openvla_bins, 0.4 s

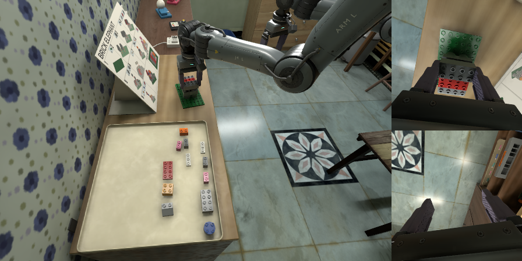R 342 -372 912, -3 61 79, -89 34 -29, 94. L -22 -195 825, -2 62 79, -96 20 -19, 62. Base. Camera 609, 3 -61 -79

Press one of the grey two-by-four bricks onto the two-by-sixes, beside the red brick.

128 128 128 128 128 128 255 127 131 135 128 128 128 142 128 128 128
